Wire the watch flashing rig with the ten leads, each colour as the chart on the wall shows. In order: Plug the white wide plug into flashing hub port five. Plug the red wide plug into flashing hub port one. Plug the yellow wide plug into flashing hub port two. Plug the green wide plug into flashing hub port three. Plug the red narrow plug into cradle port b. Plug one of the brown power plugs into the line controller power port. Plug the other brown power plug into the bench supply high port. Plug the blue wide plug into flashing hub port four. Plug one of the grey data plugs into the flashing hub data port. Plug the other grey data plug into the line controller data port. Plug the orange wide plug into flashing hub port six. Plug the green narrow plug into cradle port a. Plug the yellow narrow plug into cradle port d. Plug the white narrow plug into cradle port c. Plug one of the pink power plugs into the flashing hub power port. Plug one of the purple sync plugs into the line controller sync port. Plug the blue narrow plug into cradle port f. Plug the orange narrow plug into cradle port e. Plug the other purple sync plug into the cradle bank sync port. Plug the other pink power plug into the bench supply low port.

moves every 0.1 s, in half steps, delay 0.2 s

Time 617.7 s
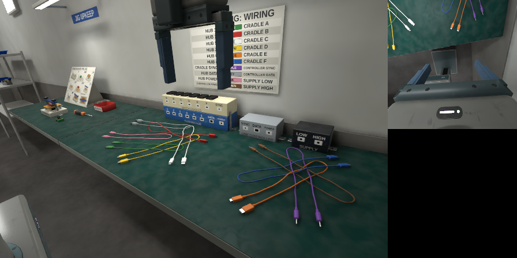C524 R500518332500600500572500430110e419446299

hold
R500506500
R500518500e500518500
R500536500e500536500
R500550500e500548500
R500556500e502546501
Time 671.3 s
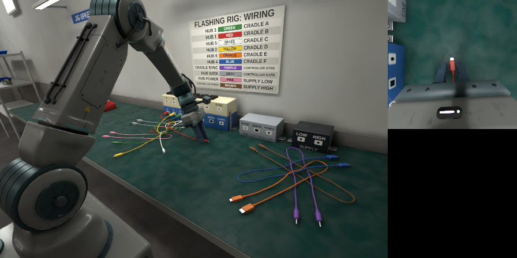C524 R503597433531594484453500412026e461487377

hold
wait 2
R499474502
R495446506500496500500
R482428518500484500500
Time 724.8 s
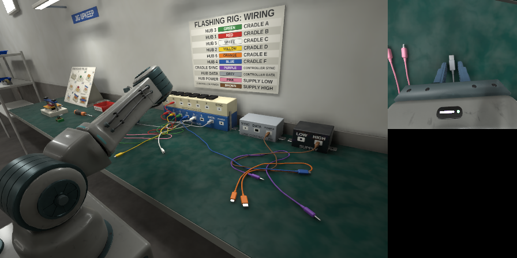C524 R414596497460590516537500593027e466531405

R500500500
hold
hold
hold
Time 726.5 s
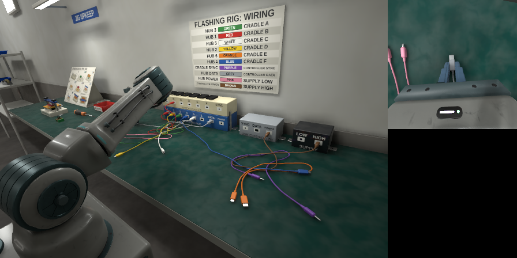C524 R414596497460590516537500593013e467530405

R563450428499528502500
R586472428499538502500e567428410
R598492430498544499500e560434407
R602498431498546499500
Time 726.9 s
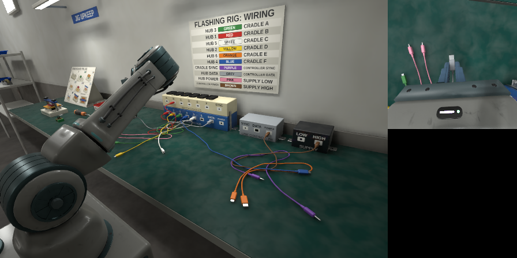C524 R419583486461590521547499588013e475515393

R604500432498546499500
R604500432500546500500
R604500432500546500500
R604500432499546502500
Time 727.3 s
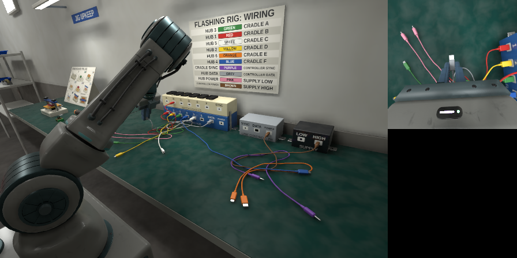C524 R439582472470590532572500569013e485501374

R603500434499546502500e499452420
R605500433498546499500e492454425
R604500432498548499500e485456430
R604500430500548500500
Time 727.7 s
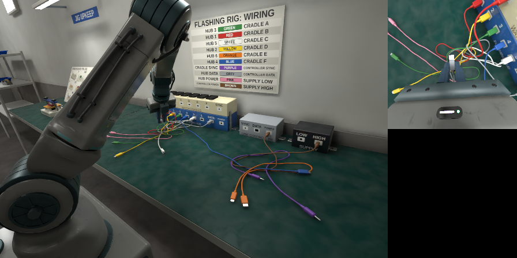C524 R460582458481590540590500543013e486490357

R606500431500546500500
R606498431498546499500
R604498430498546499500
R604500428499546497500
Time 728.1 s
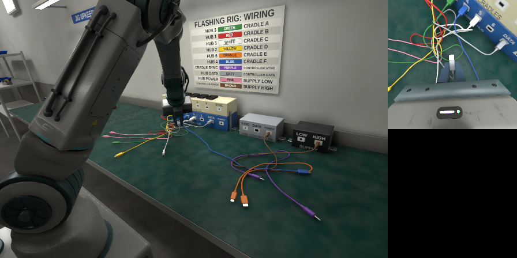C524 R481581444495590544599500511013e482482343

R605500429499546497500
R606500431500548500500
R609500435500548500500
R612500438500546500500e500498487
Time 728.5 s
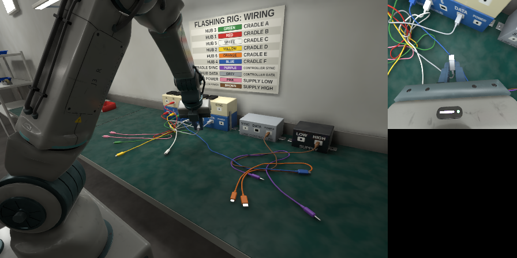C524 R501581429510590543598500479013e477476336

R613502450498542499500e513508495
R615508464498538499500
R613518490501528498500
R603528512501518498500
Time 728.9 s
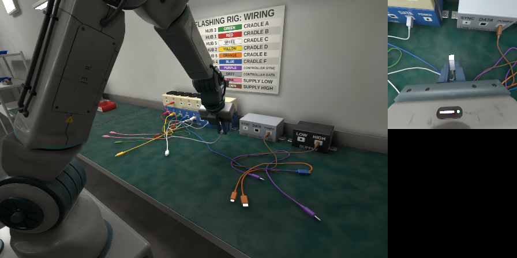C524 R524582417522590537586500449013e477476333

R578532531
R553530543
R530518539
R518508527
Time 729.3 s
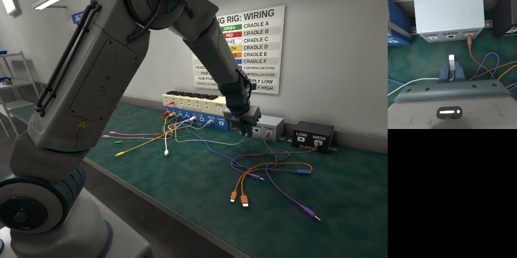C524 R544587417527590534578500437013e486483338

R509500513
R505500509
hold
hold
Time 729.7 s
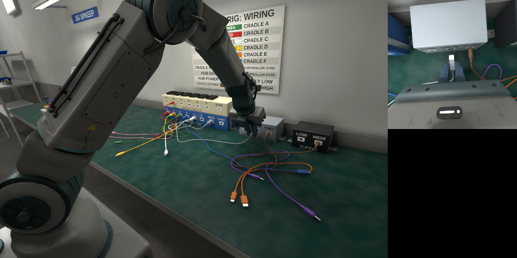C524 R549589423528590534578499437013e490488342

hold
hold
hold
hold
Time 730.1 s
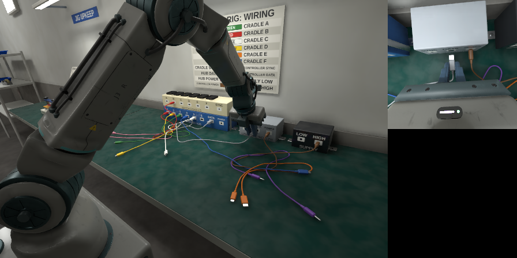C524 R549589424528590534578499437013e491488342

R503500504
R505500507502502501500
R508500511
R510500511
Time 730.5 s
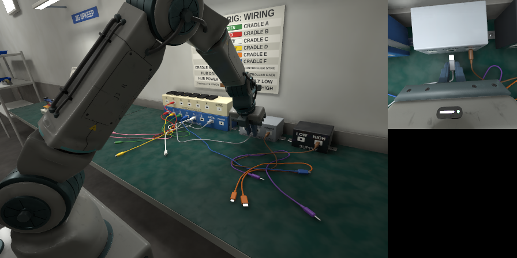C524 R549589424528590534578499437013e491489342

R513500515
R515500519
R518500522
R521500526503500499500
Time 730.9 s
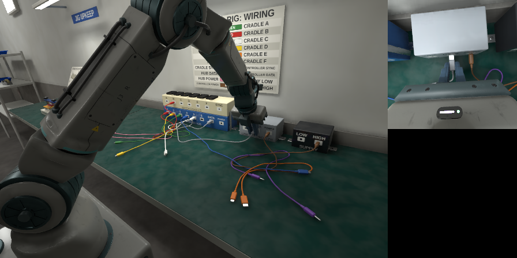C524 R551589426528590534578500437013e492490344

R518500522504500497500
hold
R505500507
R499500497502500496500
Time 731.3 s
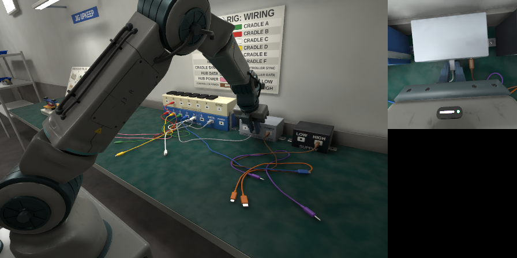C524 R553589428527590533577500437013e494493345

R497500496501500498500
R497500496
hold
hold
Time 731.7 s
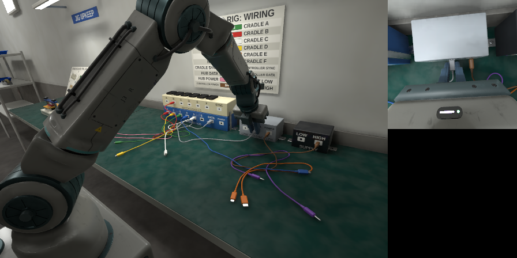C524 R553589428528590534577500437013e493492345

R498500499500500500512
hold
hold
hold
R495488491
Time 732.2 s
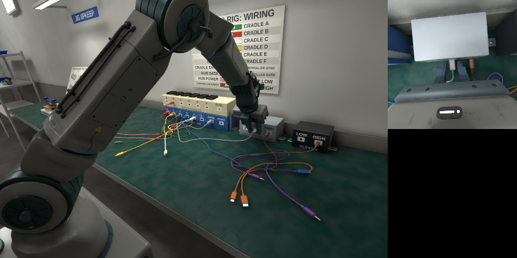C524 R552589428528590534577500437025e493491345

R487466476
R479454456500506500500
R473460436499520502500
R475474428499538502504
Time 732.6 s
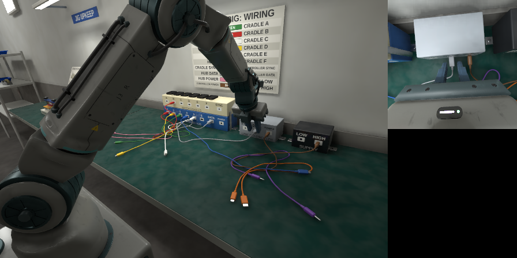C524 R551585425528590534577500437025e491489343

R478484425499556502500e428450507
R481492429500568500500e427458523
R484498428500574500500
R484498428499574502500
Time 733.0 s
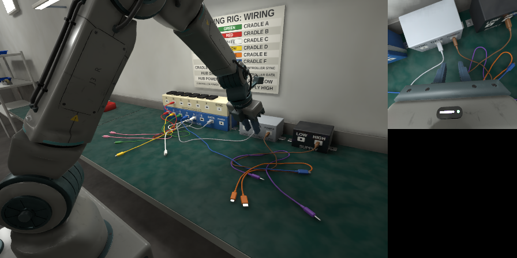C524 R546580411536590525555501417029e479479340

R482500427499574502500
R480500426499574502500
R477502427499574502500
R477500427499574502500
